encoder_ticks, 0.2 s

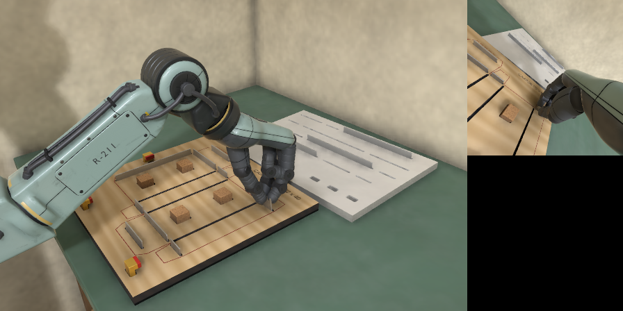R joints 17 2 118 -1 -79 -8, 562 -136 43, 3 -12 -99, 98 -18 5, 0, tips 19 48 149, 31 65 150, 8 63 150, -14 51 67. Torso joints 623. Base. Camera 111 -535 447, 61 63 -48, 70 -72 -5
2237,2068,3386,2033,1149,1953,0,19,48,149,31,65,150,8,63,150,-14,51,67,623,0,0,2048

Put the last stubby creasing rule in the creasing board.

2254,2067,3383,2064,1151,1951,0,21,64,143,29,58,147,8,54,145,-14,51,67,623,0,0,2048
